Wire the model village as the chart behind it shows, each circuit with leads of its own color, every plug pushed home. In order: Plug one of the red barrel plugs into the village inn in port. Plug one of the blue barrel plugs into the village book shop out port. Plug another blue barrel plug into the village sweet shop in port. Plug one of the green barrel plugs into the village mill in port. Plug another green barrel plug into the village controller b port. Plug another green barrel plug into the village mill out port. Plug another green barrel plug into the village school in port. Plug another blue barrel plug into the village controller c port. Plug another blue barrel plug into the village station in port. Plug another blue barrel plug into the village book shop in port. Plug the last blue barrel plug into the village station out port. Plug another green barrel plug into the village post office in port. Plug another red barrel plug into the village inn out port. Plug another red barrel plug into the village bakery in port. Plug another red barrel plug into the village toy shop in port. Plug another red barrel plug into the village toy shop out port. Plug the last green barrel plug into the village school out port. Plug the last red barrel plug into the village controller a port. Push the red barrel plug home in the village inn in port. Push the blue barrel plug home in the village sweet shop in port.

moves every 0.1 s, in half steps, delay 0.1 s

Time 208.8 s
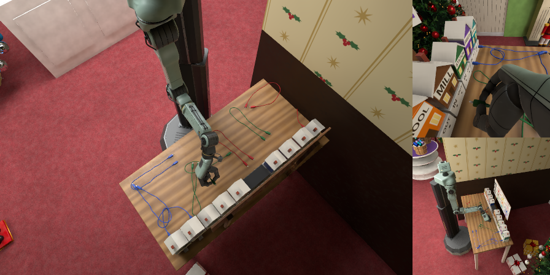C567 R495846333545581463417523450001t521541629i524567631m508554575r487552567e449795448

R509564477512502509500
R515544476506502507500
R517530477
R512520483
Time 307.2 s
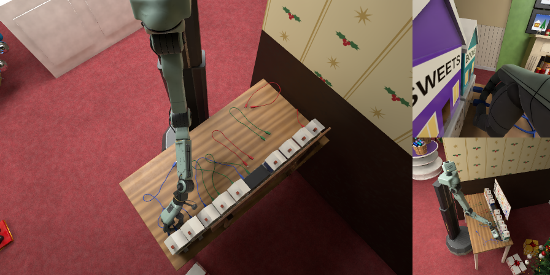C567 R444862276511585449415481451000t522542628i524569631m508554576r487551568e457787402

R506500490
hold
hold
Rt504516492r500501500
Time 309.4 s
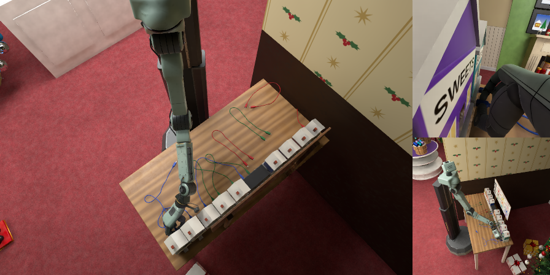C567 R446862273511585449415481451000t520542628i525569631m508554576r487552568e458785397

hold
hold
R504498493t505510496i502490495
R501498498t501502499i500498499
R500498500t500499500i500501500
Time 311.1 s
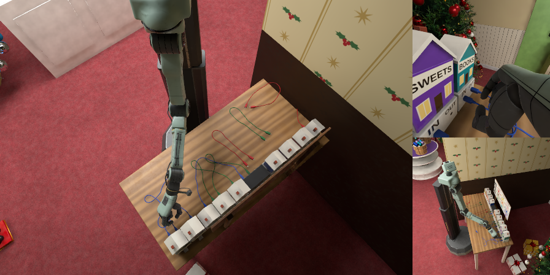C567 R443853288525586456432483428006t522539629i524575631m508552588r487549579e453793421

R491500531501476498500
R491502531501474498500
R493502530502474500500m500500501
R495502530502474500500
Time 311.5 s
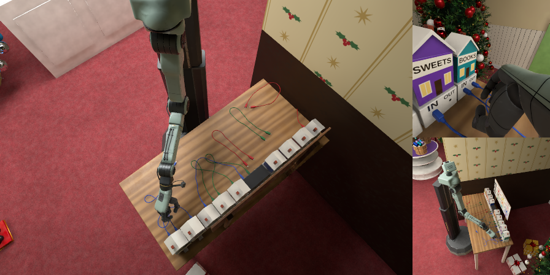C567 R442853294533586462445485418006t522539629i524575631m508552589r487549580e452794425

R495504530504472499500
R492502535504468499500
R489502542503464497500
R490502544503460497500
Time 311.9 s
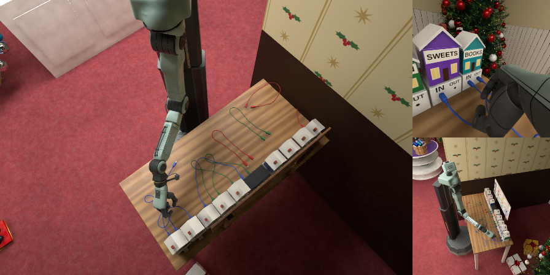C567 R441854301540587472464487408006t522539629i524575631m508552590r487549580e451794427

R490502552504452499500
R488506564506444501500
R486506571508438500500
R486504571508436500500
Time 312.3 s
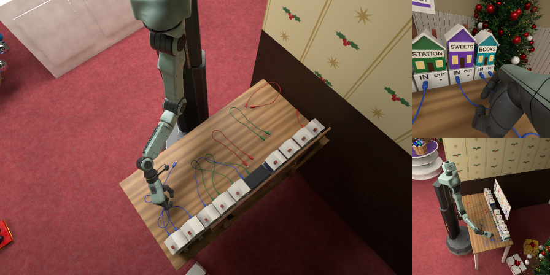C567 R439854314548587490498489401006t522539629i524575631m508552590r487549580e447794425

R488504573508434500500
R488506573509434502500
R488506573509436504500
R490504572509436504500
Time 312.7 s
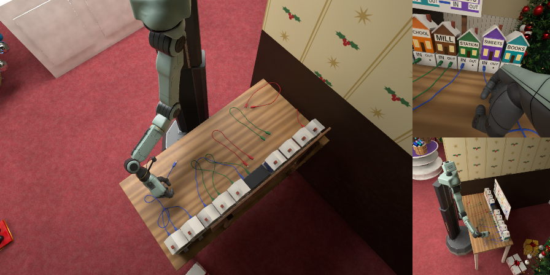C567 R436855333544588519551494414006t522539629i524575631m508552590r487549580e438790415

R492504570509438504500
R492504563507444504500
R495504548505458505500
R497502531505472503500
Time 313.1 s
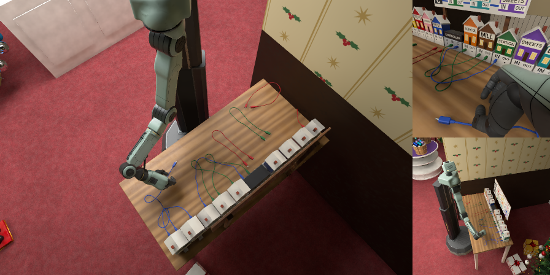C567 R434856349528588538582498443006t522539629i524575631m508552590r487549580e436789411

R498502517505486503500
hold
R500500502502498501500
hold
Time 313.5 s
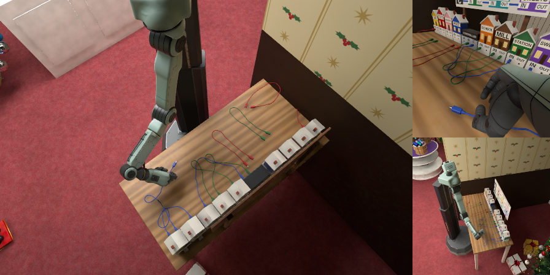C567 R433856352524588541587500450006t522539629i524575631m508552590r487549580e436788410

Rt500499500i500501500
R501504506500502500500t501497500i500502500
R506512515500506500500
R511520530500510498500t500498500
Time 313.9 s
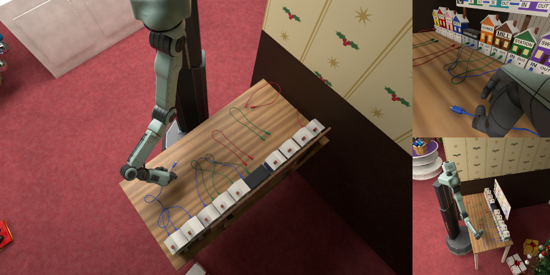C567 R434857353524588542587501450008t522537629i524576631m508552590r487549580e436789412

R514528542500514498500
R514532544502514500500
R514532540502512500500
R509530529500508500500
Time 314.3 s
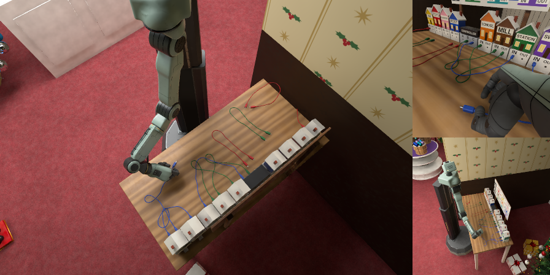C567 R437862360528587540582500443010t522536629i524577631m508552590r487549580e440792419

R506528517500504500500
R504520507
R501514506
R500506502
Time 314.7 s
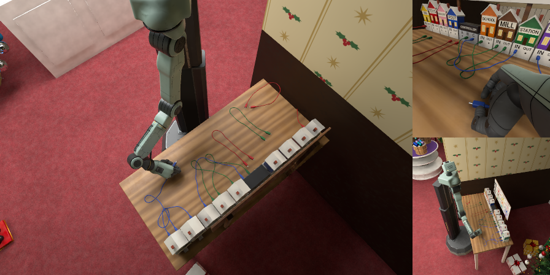C567 R438869365530587539579500439010t522536629i524577631m508552590r487549580e442793423

hold
R500500500
hold
Rt500501500i500498500
Rt500505500i500495500
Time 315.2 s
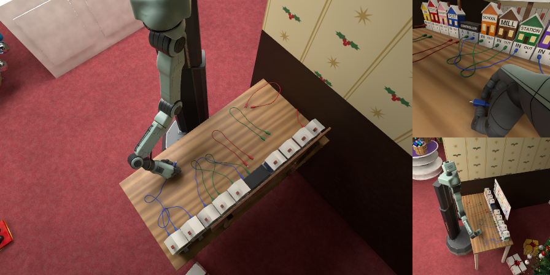C567 R438869365530587539580500439010t522536629i524577631m508552590r487549580e442793423

Ri500495500
Ri501495500
Ri501494500
hold
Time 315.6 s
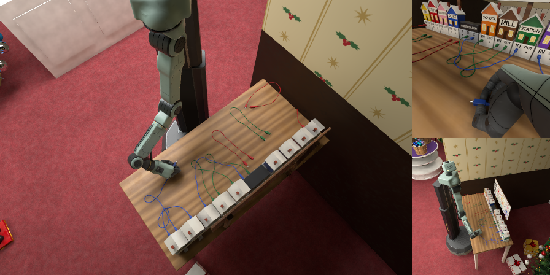C567 R438869365530587539580500439002t522540629i524571631m508552590r487549580e442793423

Rt500499499i500498498
Rt501507496i501493495m500500497r500500497
Rt502514493i502488492m500499496
Rt502516492i503486492r500500496
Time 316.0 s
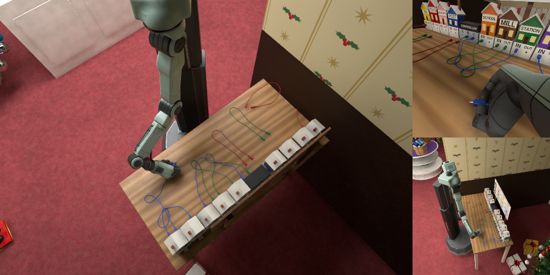C567 R438869365530587539580500439000t522541628i524568630m508552587r487549577e442793423

Rt502517492i503484491m500500496r500500497
R500494500m500500496r500500497
R500486500m500500496r500500497
R502472500m500500496r500500497
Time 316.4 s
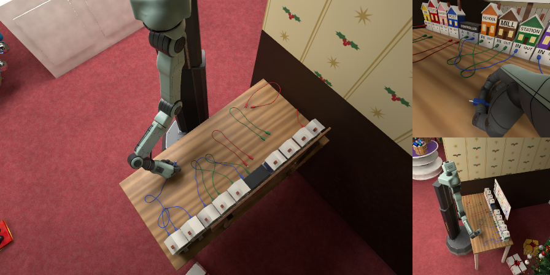C567 R438868365530587539580500439000t523542628i527568630m508552583r487549574e442793423

R501458498500502500500m500500496r500501497
R506454490500512502500
R511454479502524501500m500501497r500501497
R518460465502538501500
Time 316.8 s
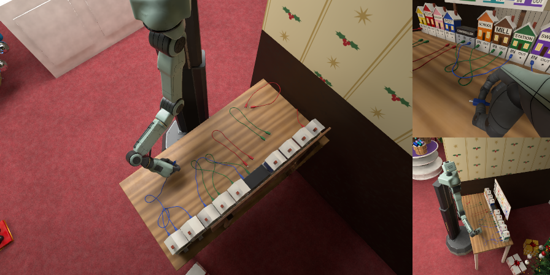C567 R439859363531588537575501434000t523542628i527568630m508552579r487550571e444793426

R523468449503552503500m500501498r500501497
R528478444505562503500t502516492m500501498
R529484442505564503500
R529490442503564503500
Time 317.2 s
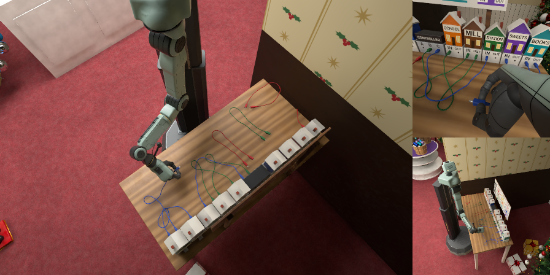C567 R446852350543587524538506408000t523542628i527568630m508553576r487551568e451795435

R529496442503566503500
R528498446504562501500
R527498450502556501500
R524500455502552501500
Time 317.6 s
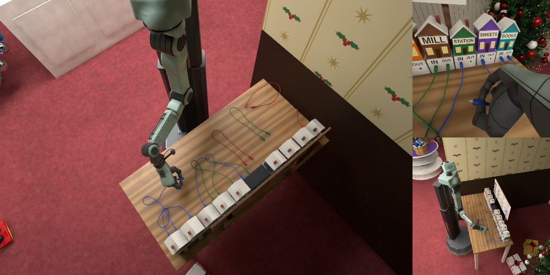C567 R451851338548587508498511401000t523542628i527568630m508553576r487551568e455795441

R523502458502548501500
R521502460502546501500
R522500462502544500500
R522502462502542500500
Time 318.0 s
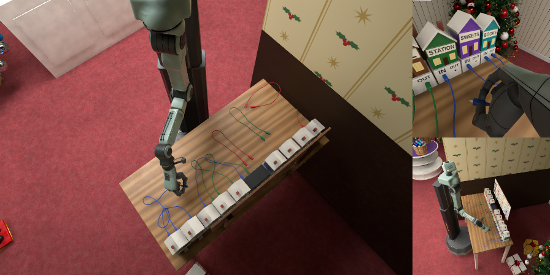C567 R456852329548588494463514408000t523542628i527568631m508553576r487551568e456795445

R520504462502540500500
R520506462504540499500
R522510462504542499500
R522512462501542498500t503516491m500501500r500501500
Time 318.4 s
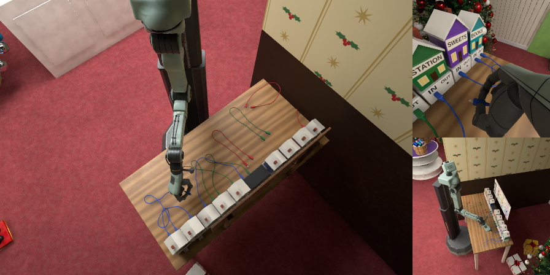C567 R461853320544588482436517425000t523542628i527568631m508553576r487551568e455795443

R524514462501540498500
R527520457501538498500
R529526456501532498500
R526530463502518500500
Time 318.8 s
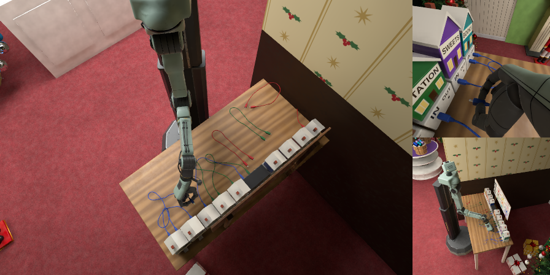C567 R466857310539587470417519447000t524542628i527568631m508554575r487552567e456795433

R520526471502506500500
R514518482
R508510490
R503504495
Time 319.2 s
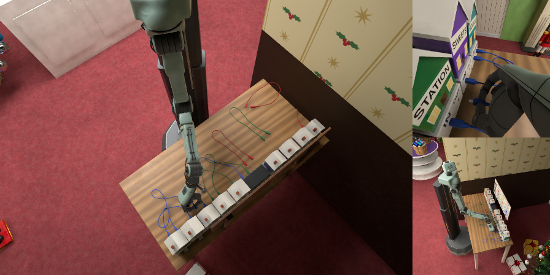C567 R470862304538587469415520451000t524542628i527568631m508554575r487552567e458794424

hold
R500500500
hold
R502500500500502502500
R505500495505502503500
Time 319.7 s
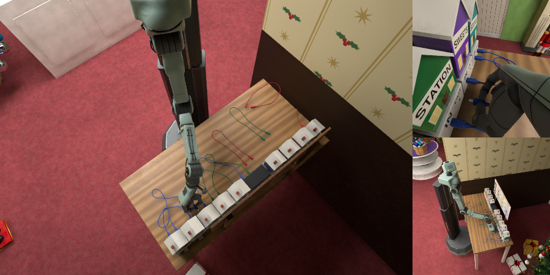C567 R470862304538587469415519451000t524542628i527568631m508554575r487552567e458794423

R510502489511502502500
R511502487511502504500
R513500487509500504500
R510500489
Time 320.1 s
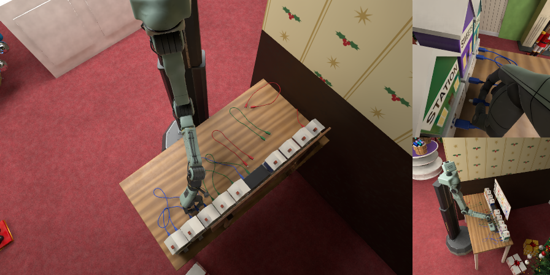C567 R472863302535590474414520454000t524542628i527568631m508554575r487552567e460792418

R506498490
R506498492
R508500492t504517491
R506500492
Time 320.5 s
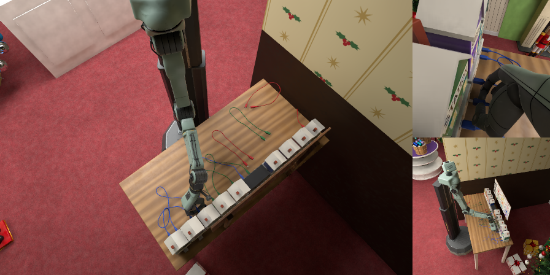C567 R474863300535591476414521454000t524542628i527568631m508554575r487552567e461791414

R504500493
R504500493
R504500493
hold
